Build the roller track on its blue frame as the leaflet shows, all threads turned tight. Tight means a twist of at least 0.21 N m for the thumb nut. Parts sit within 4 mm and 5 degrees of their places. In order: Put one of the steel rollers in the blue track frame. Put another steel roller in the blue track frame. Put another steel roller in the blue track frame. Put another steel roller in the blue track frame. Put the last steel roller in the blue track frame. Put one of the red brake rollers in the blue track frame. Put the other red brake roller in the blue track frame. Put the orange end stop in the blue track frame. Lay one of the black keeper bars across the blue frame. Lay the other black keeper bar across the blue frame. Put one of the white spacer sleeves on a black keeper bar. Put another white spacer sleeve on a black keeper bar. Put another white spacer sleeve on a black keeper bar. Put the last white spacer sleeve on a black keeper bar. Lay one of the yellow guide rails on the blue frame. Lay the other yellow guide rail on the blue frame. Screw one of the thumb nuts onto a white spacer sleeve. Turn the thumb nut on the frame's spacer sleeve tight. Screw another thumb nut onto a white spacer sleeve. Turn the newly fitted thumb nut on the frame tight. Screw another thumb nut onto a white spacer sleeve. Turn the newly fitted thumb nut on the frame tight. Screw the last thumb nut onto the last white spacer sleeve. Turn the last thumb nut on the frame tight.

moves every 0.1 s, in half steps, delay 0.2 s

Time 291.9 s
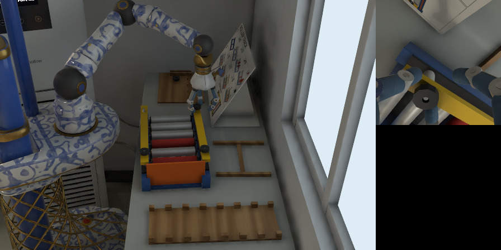C534 R511736626501600500549499413043t500471646i523513646m468510647e441657664

R501500497500390500500m518492492
R501498495500392500500t500509497i499499500m504497499e499468470
R503498494500392500500t500502500i509505504m492500503
R504498491499392498500t500502500i508506504m490501503e499472470
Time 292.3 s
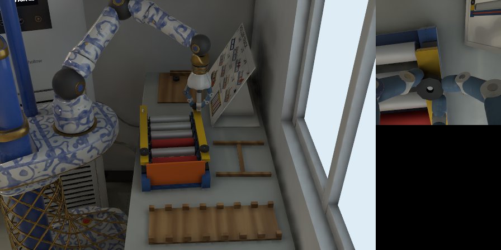C534 R511737626500600500596500473024t500472646i512506642m486510643e440650658

R503498494502392499500t500502499m493503502e498474469
R503498498500392500500t500502500i504503502m497503501
R502498499500392500500i502501500m500502500
R500498500500394500500t500504499i498498499m504499499e500476468
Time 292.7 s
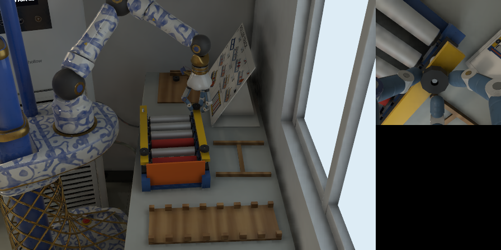C534 R511736625500600500592500540035t500471646i520512645m478511646e440644651

R500498500502394499500t500501500i503500501m498501501
R499498498500394500500i505498501
R498498497500394500500e498482469
R498500497500392500500
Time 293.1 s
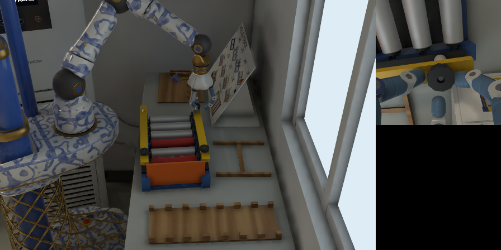C534 R511736626500600500538500592036t500474646i521517647m479512646e440639644

R499500498500392500500m499501500
R500500496499400498500i500492499e500486472
R501500497499436498500i499491499
Ri498491498
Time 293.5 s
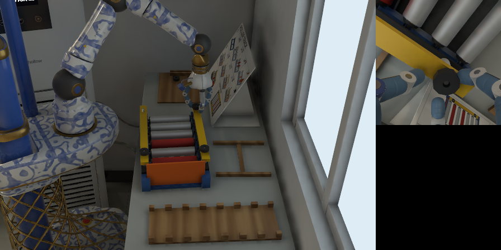C534 R511736625500600500455500589042t500473646i527518648m476514647e440636637

Ri496492498
Ri495493498
Ri494494498
Ri493495498
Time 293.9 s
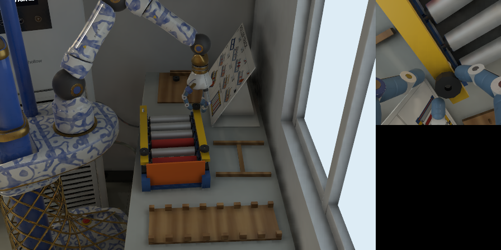C534 R511736625500600500446501584041t500473646i528513647m476514647e439635637

Ri493495498
Rt500501500i495498498m501499500
R503500498t500507500i497501499m506496500
Rt500506500i496501499m505497500
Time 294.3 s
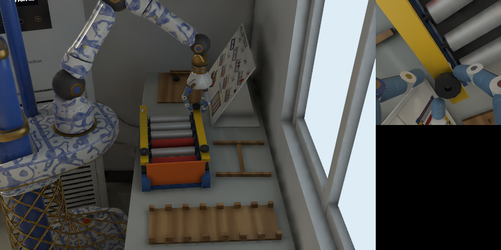C534 R511736625500600500446501584041t500473646i528513647m476514647e439635637

R502500499500506500500t500501499i491497498m504498498
R502500499500510500500t500502498i487494496m505497497
R503502501500520500500t500503497i485493495m507496496
R503500501500532500500t500504498
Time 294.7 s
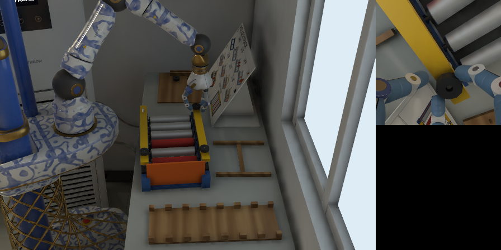C534 R511736625500600499448501586033t500478645i527514647m482510645e440636637

R504500502500560500500t500504499i484493495m505497498
R504500502500588500500e501514530
R504500502500604500500
R505502501500608500500e500520537
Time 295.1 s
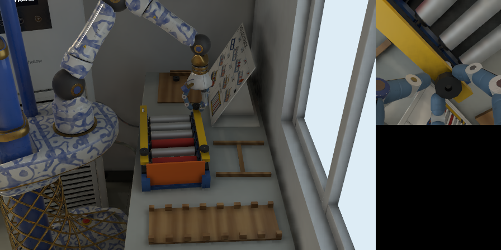C534 R511736625500600499476501597026t500482643i528508647m486507643e440637640

R505500501502610499500
R508500502499610498500e500524537
R507500500499610498500
R507500500500610500500t500504499i483501496e503530537
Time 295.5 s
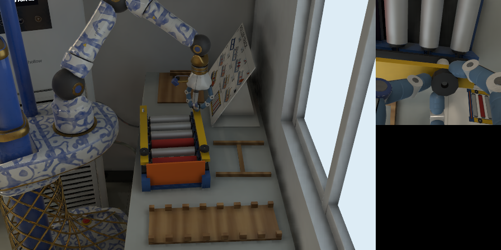C534 R510736625500600500557500582025t500481644i529505647m488506642e439641647

R506502499500610500500t500507497i486501496
R507502500500608500500t500507497i488499496
R507502500499608498500i492499497m500501500e504532535
R508504502499610498500i495498498m499501500
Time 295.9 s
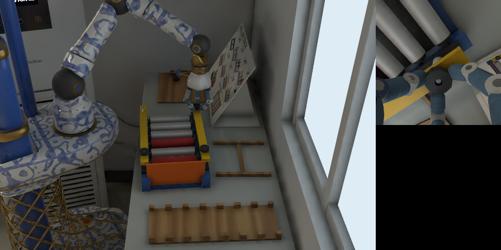C534 R510736625499600500596501529026t500476646i524507646m488506642e440646653

R508504502499610498500
R508504502499610498500i498498499m499499500e505536529
R510504501499610498500i492500497
R510504501499610498500e507540528
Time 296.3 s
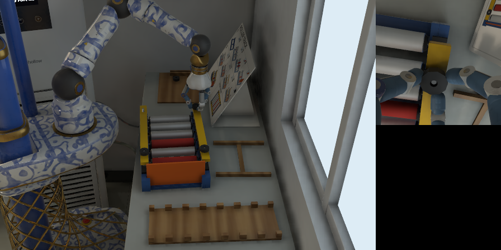C534 R510736625499600500584500446027t500472647i519506644m486507643e440652660

R509504500499610498500i494501498m504499499e508538526
R508504498499608498500i499500500e507538524
R508502498499608498500t500512496i500500501m508498498e507536521
R508502498499610498500i499500500m510497497e508536518
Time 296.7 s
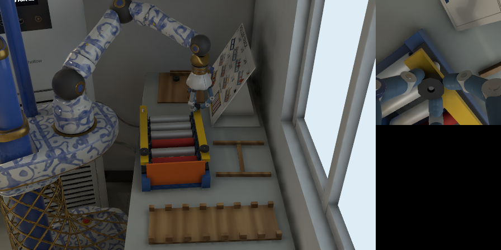C534 R510736625500600500524500403026t500474646i513507642m479508645e441660665

R509504500497610499500e507534517
R507504500497608499500t500508497m511495496e508534514
R507504500499608498500
R505504501499606498500t500503499e507532512
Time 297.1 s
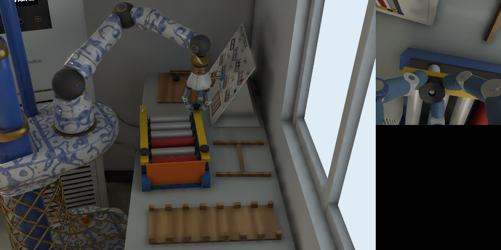C534 R511736625500600499458499409025t500479645i513507642m479515646e442666668

R505504501501576497500m508486496
R506504503502534499500t500502499m506484496
Rm505482496
hold
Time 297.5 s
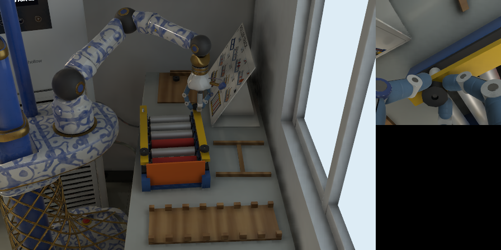C534 R510736625500600500414500449023t500483644i512507642m483521645e443670670

R503500501500500500500
hold
hold
hold
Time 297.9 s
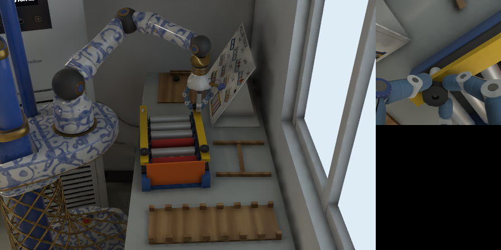C534 R510736624499600500414499449023t500482644i512507642m483520645e443670669

R502500499500500500500
Rm506483496
Rm506484495
hold
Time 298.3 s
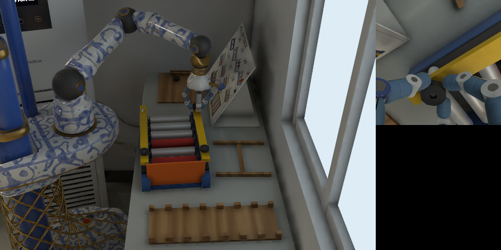C534 R510736624498600500414499448023t500481644i512507642m482518646e443669669

Rm507485495
R505502504t500502499m505493498
R509502508500502496500t500501500m500499500
R512504509500494496500t500499500i501500500m499500500
R510504506501482497500t500497500i502501500m498498500
R506502503499460498500t500496500i503502500m498497500
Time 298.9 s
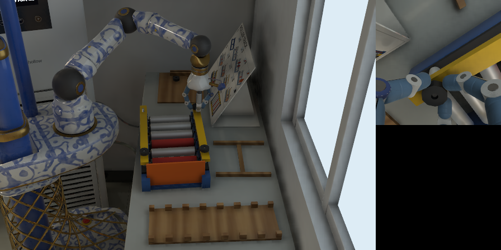C534 R511736625500600500416500445027t500481644i513507642m481523646e443669670

R504500502501428497500e494482494
R501500502502404499500m500495499
R502500499500396500500e495472487
R500500500500394500500m503497499
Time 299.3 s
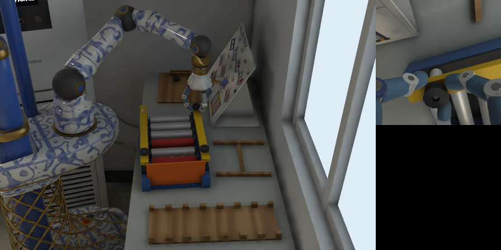C534 R511737625500600500457500410031t500477644i515509642m477520646e442666668

R499498503502392499500m502498500e494470485
R500498500502394499500t500499501i503502502m501498501
R500498500502394499500t500499501
R499500498500394500500e495470480
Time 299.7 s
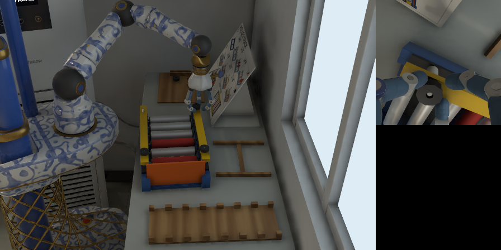C534 R512737625500600500522500403031t500476645i516510643m479518646e441659665

R498500497500394500500
R500500496500392500500
R499500494500392500500t500505499e497470474
R500500493499394498500t500508498
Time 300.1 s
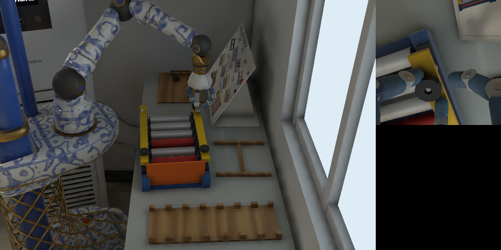C534 R511736626500600500589500454036t500470647i518511644m479517646e440652659

R504500495499394498500
R504500495502394499500t500510497e499474470
R505500497502394499500t500511497
R504500500500394500500t500511496
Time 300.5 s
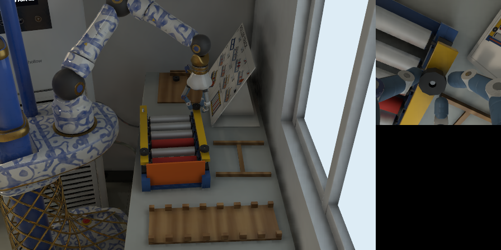C534 R511736625500600500598500519035t500471647i518511644m479517646e440646653

R503498501499394498500
R502498499499392498500t500508497i499498499e498478469
R502498499500394500500t500507497
R501500497500394500500i498494498
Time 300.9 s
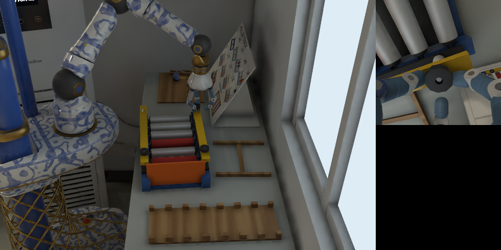C534 R511736625500600500557500582033t500478645i520515645m479517646e439641646

R500500496500394500500t500503499i497492498e500482468
R500498496500394500500i495491497
R501498495500394500500t500498501i494489497
R502500492500412500500t500495502i493488496e502488476
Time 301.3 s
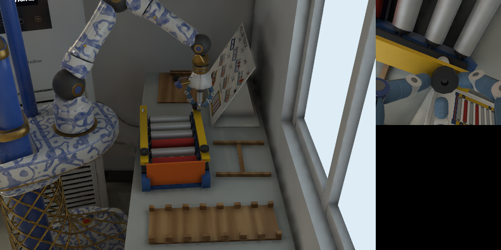C534 R511736626500600500484500599033t500482643i522520646m479517646e440637640

R503500494499452498500t500494502i492486496
Ri490484495
R505500497i489483494
Ri488482493
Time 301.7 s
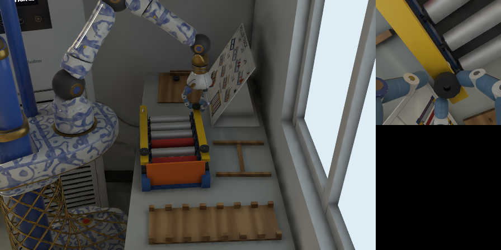C534 R511736626500600500447500585037t500477645i524518646m479517646e440635636

Ri486483492
Ri483487492
Ri483492492
Ri483496493
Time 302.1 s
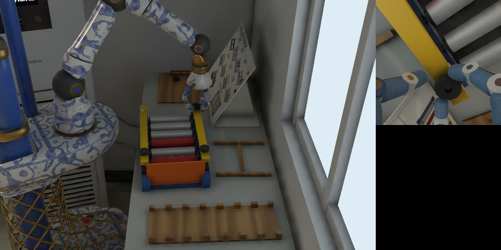C534 R511736625500600499447501585034t500476645i525503644m479517646e440636636

Ri484500494
Ri485502495
Ri486504495
Ri486506496
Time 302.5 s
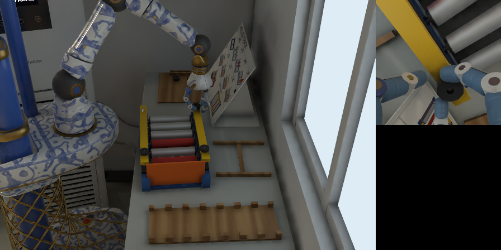C534 R511737624501600499447501584032t500476645i521499642m479517646e440636636

R499498505t500494501i491510498m495502500
R495498507t500493501i494513500m494501500
R490496510i497516501m494500500
R489496513i498517501m497499500
R489496513t500498500i498515501m498499500
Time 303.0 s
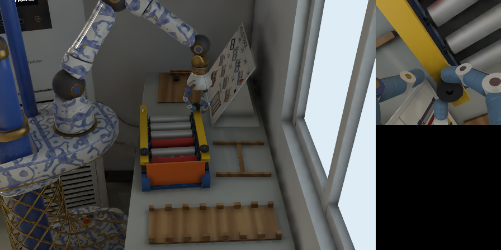C534 R510737624501600499446501584039t500470646i522503643m475518646e439635636

R493498511501502502500i499510500
R494500506i503503501
Ri506497502
Ri506496502
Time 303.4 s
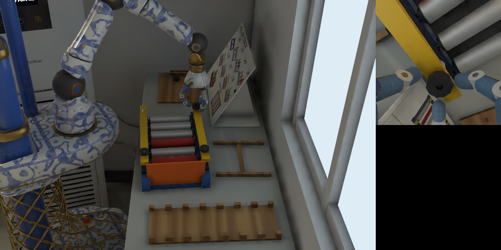C534 R508736627500600500447500585047t500468646i522521645m472516646e437634636

Ri504497501
Ri501498500m500499500
R501500497t500506500i495496500m505497500
R499500494t500511500i491494500m510494500
